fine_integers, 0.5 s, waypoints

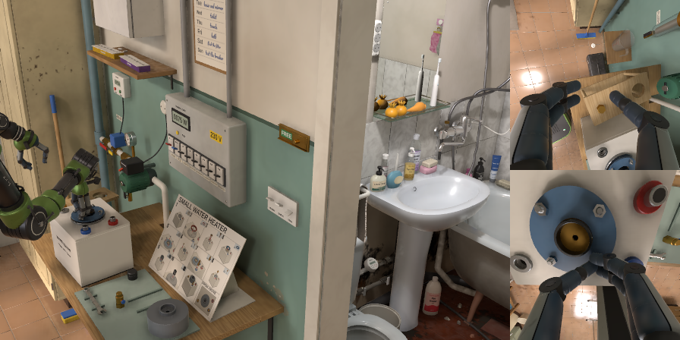R 512 70 238, -1 -1 -100, -4 -100 1, 0, tips 0 -5 142, 12 1 143, -12 8 146. L 549 440 322, 31 14 -94, 87 -44 22, 42, tips 0 30 146, 12 -28 146, -12 -29 147. Base. Camera -408 -1610 1207, 68 62 -40, 67 -74 1
51179,6960,23800,31288,-581,-91,0,0,-464,14212,1151,82,14331,-1151,766,14578,54879,43968,32198,25683,16358,5353,4159,0,3003,14559,1151,-2846,14637,-1151,-2885,14658,0,0,0

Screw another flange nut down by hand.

51254,6946,23819,29170,-11592,-98,25,0,-1158,14410,1151,1085,14539,-1152,1073,14578,54986,43941,32163,25770,16293,5374,4199,0,2988,14502,1152,-2869,14644,-1152,-2904,14665,8,-20,-1
